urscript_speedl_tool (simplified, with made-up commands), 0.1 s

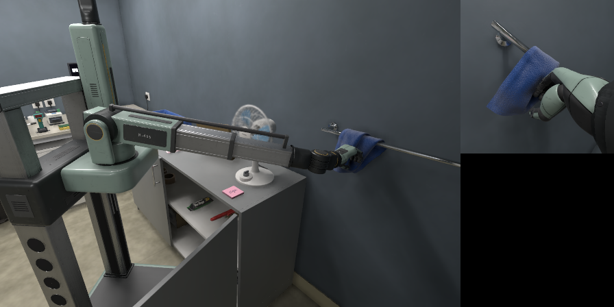R 492 447 920, 60 71 36, 61 -70 37, 27, tips 15 26 124, 21 68 125, 4 68 125, -12 68 122. Camera 1479, 0 40 92, 100 0 0

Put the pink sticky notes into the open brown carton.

speedl(in_tool([-0.009, -0.073, -0.066, 0.00, 0.00, 0.00]), a=5)
rq_move(135)
set_thumb([0.000, -0.041, 0.001])
set_index([0.000, 0.038, 0.001])
set_middle([0.000, 0.035, 0.000])
set_ring([-0.001, 0.033, 0.000])
